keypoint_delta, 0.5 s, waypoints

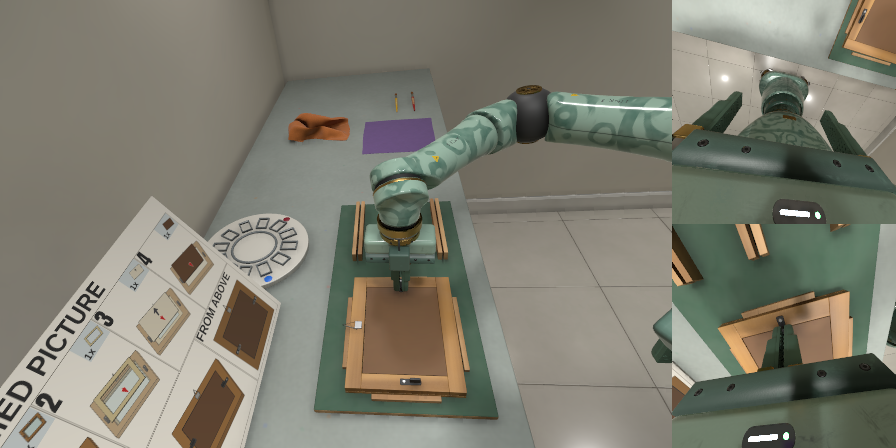R 54 530 468, 0 100 0, 99 0 -15, 3. L 210 276 99, 0 100 0, 9 0 100, 110. Base. Camera 572, -8 63 77, 99 12 0

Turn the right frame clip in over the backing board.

R500500501479500505523500496 L500500501 B500500500
